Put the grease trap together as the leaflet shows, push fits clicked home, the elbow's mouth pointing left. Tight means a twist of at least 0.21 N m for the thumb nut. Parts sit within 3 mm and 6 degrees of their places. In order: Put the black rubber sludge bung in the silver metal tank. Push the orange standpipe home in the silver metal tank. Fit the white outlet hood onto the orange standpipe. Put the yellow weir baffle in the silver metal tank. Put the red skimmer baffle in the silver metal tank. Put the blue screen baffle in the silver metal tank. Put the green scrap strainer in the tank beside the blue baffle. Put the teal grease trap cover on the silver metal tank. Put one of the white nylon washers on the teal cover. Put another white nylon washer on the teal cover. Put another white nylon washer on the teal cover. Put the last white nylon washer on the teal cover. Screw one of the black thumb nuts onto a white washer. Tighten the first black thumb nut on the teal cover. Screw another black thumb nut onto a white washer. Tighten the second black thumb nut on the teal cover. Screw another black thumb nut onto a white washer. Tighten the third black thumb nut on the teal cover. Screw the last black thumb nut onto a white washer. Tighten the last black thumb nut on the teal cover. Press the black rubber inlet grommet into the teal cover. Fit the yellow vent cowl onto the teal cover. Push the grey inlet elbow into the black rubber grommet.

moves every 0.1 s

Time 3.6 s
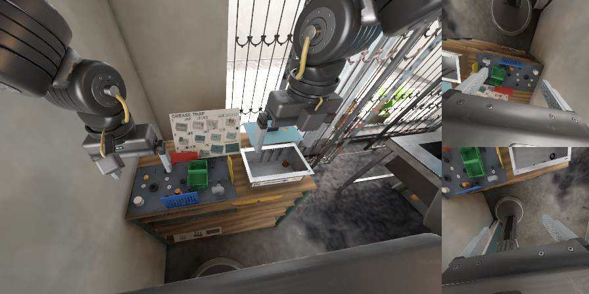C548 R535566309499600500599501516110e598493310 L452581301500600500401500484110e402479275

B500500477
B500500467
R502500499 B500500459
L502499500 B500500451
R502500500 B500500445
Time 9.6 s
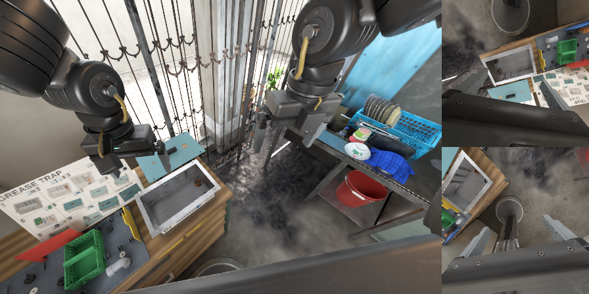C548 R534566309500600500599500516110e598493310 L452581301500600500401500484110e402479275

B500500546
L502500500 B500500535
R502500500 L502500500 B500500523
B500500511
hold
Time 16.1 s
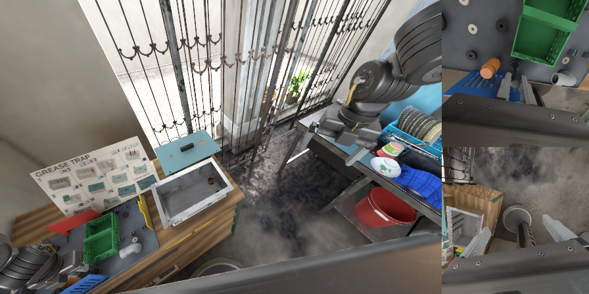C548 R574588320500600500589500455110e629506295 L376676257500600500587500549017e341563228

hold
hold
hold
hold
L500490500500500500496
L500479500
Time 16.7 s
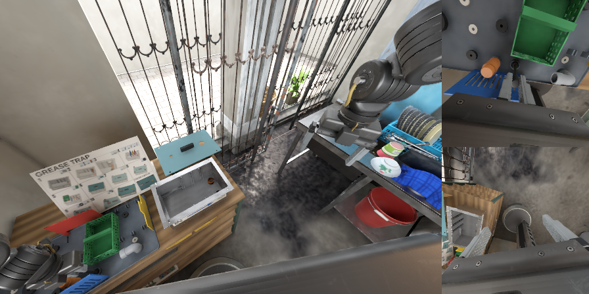C548 R574588320500600500589500455110e629506295 L376674257500600500587500549014e341563227

L501463501
L504453503500501500500
L510446511500503500500
L516448519499506500500
L524456529499509501500
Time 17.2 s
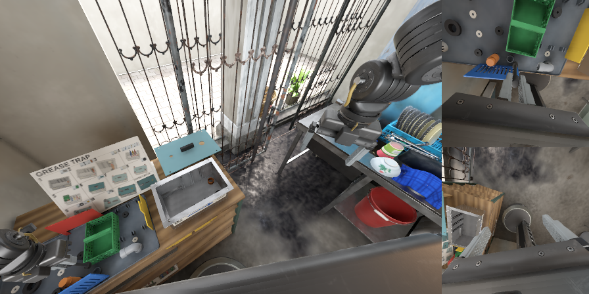C548 R574588320500600500589500455110e629506295 L380652262501600501590499544014e340557223

L531466537499512501500
L537478544499513500500
Re499500500 L540486546499514500500e516487582
L541490547500514500500e524482583
L539491546500515500500e529482575
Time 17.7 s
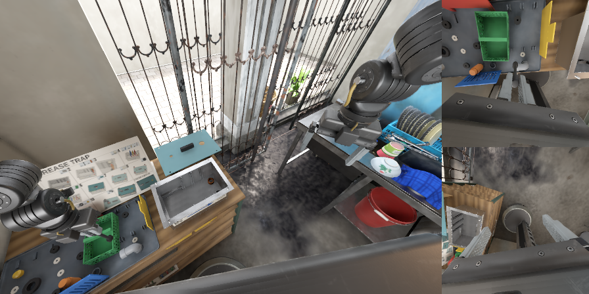C548 R574588320500600500589500455110e629506295 L398643283500600500597500524014e346553256

L541492546500515500500e533483569
L541493545500515500500e538482564
L542493544501515500500e541483558
L543494543500515499500e541489550
L545496541500516499500e543493546
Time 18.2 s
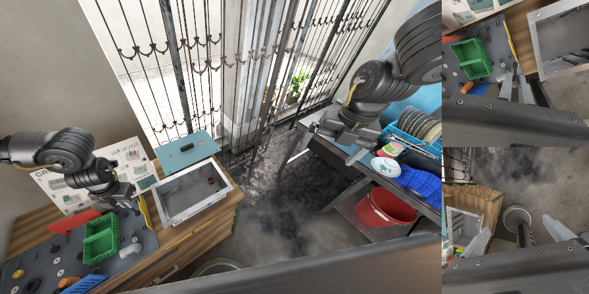C548 R574588320500600500589500455110e629506295 L417640304500600499600500498014e363545286

L547497540500517499500e546497543
L548498538501517500500
L549499536501518500500
L551500534501519500500
L552502531500519500500
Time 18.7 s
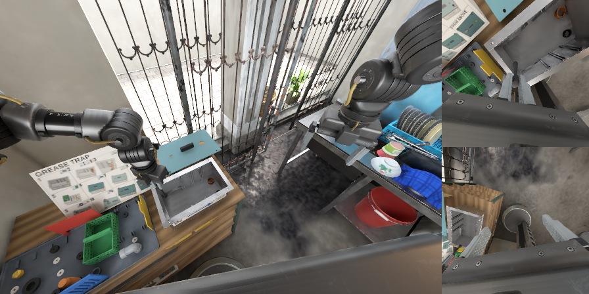C548 R574587320500600500589500455110e629505295 L441639322500600500595500468014e386544306

L554504528500519500500
L555505526500520499500e555502523
L556506523501520499500e555502519
L557508521501521500500e557503517
L557510517501521500500e559507513
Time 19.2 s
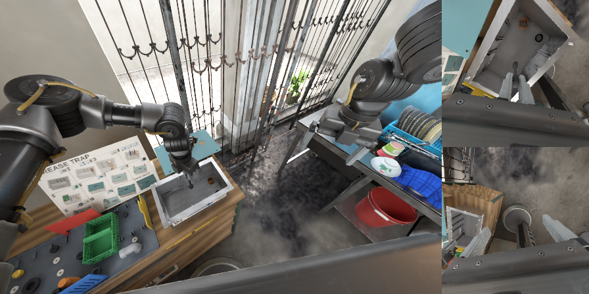C548 R574588320500600500589500455110e629506295 L468642334500600499579500439014e413546317

L558511515501521500500e561509509
L557519512501521500500e559514506
L553524511501520500500e557521503
L542534508500516499500
L532543505500512499500
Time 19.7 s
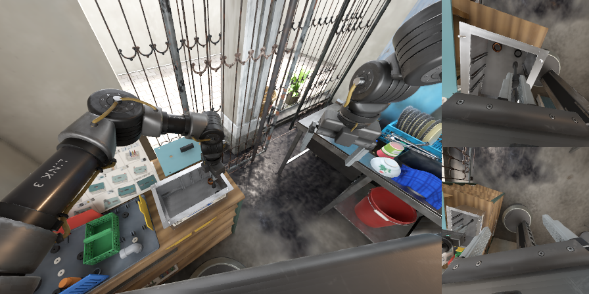C548 R574588320500600500589500455110e629506295 L492654340500600499556499417014e440554320

L518544503501507500500
L509540502501503500500
L502530501501501500500
L500521500
L499510500
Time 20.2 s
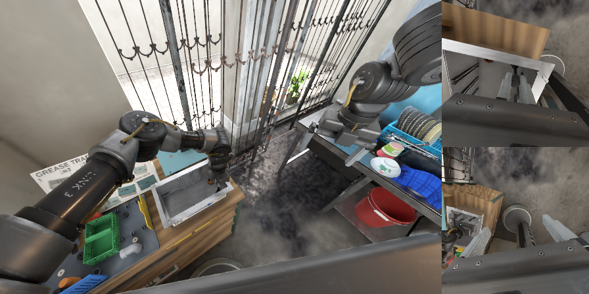C548 R574588320500600500589500455110e629506295 L496669341500600500552500414017e450567317

L499504500
hold
L500500500500500500504
hold
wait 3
L499503499
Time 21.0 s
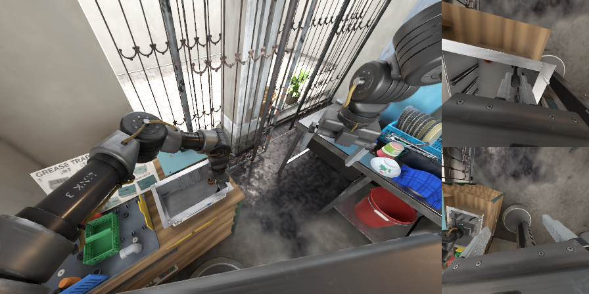C548 R574588320500600500589500455110e629506295 L496670341500600500552500414018e450567317

L498505500
L498507500
L499506500
L500504499
L500502500
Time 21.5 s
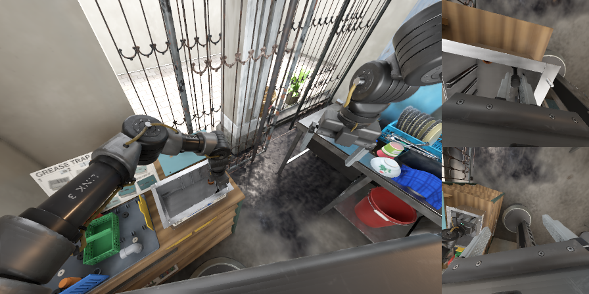C548 R574588320500600500589500455110e629506295 L496673341500600500552500414018e450569317

hold
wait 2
L500501500
L500503500
L500505499
L500506499
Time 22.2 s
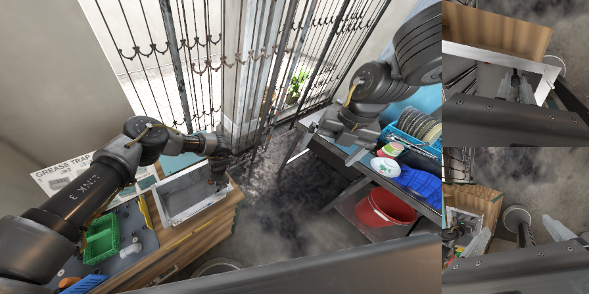C548 R574588320500600500589500455110e629506295 L496674341500600500552500414018e450570317

L499507500
L499508500
L499509500
L499510500
L499511500
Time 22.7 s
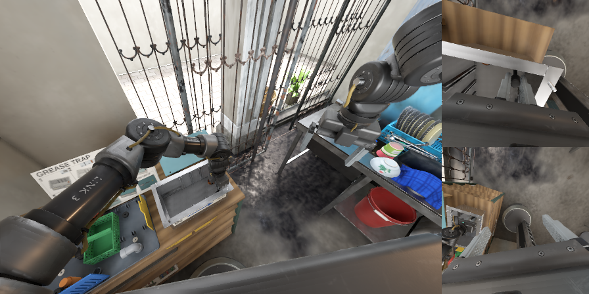C548 R574588320500600500589500455110e629506296 L496676341500600501552501415018e451572317

L499513500
L499510500499500500500
L499507500
L499505499
L499503499
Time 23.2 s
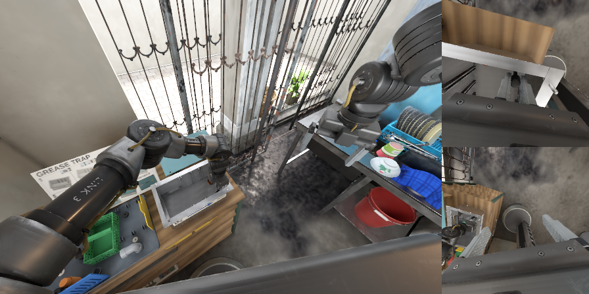C548 R574588320500600500589500455110e629506295 L496676341500600500552500415018e452572316

L499501499
L499499499
L499498499
hold
hold
L499499499500500500510
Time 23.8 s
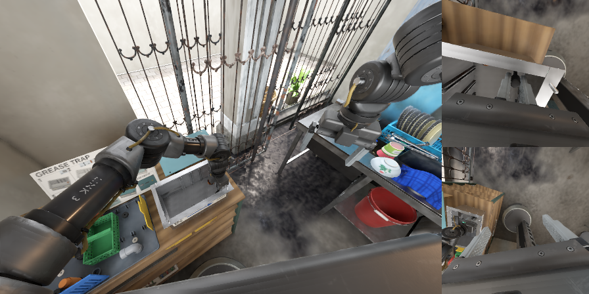C548 R574588320500600500589500455110e629506295 L496676341500600500552500415018e451572316

L499499499500500500509
hold
L500500500
hold
hold
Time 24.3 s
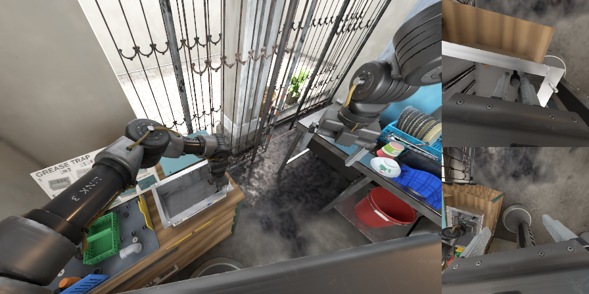C548 R574588320500600500589500455110e629506295 L496676341500600500552500415027e451572316

hold
hold
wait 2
L500491500
L499480499500500500518
L493466496500498500500
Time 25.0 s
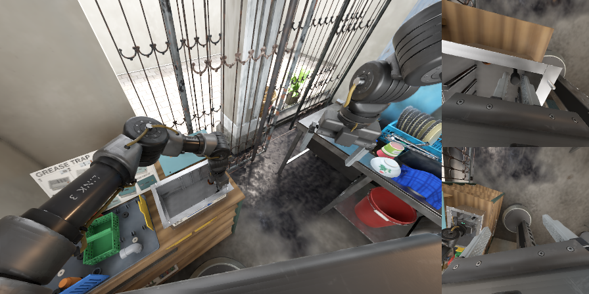C548 R574588320500600500589500455110e629506295 L496673341500600500552500414027e450569317

L485460490500495500500
L470466481500489500500
L459478472499485500500
L451490467499483500500
L449494466499483500500
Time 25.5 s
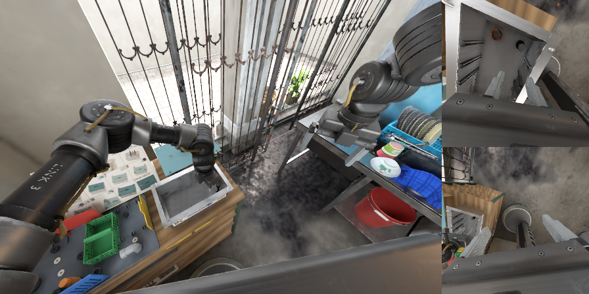C548 R574588320500600500589500455110e629506295 L482659331500600500566500425045e430561319

L448497465499482500500
L450497466499482500500e448498491
L450498465499482500500
L449498465500482501500
L449499465500482500500
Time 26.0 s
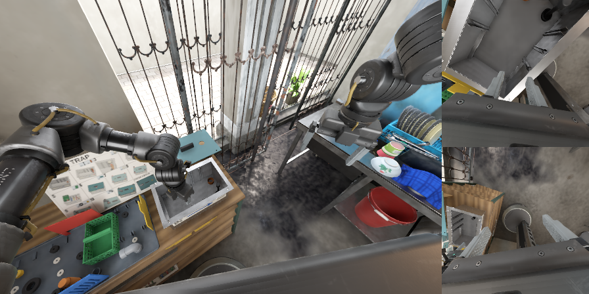C548 R574588320500600500589500455110e629506295 L457657314500600500585500448045e403560314

L450500466499482500500
L449501466499482500500
L449502466499482501500e451500473
L450502466500482500500e453499468
L450503465500482500500e451502462
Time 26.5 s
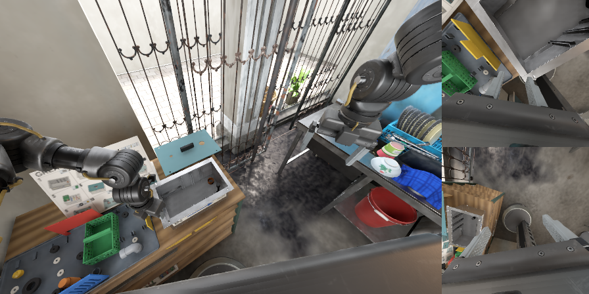C548 R574588320500600500589500455110e629506295 L433658298500600500597500476045e380560301

L450503465500482500500e448502456
L450505465499482500500
L450505466499482500500
L450506466499483500500
L450506467500483501500
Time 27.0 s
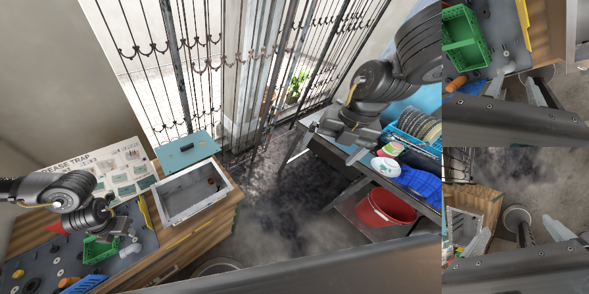C548 R574588320500600500589500455110e630506295 L410660281501600500600499505045e356562276

L450507466500482501500
L451508466500482500500
L451509466500482500500
L450510466500483500500
L450510466500483501500
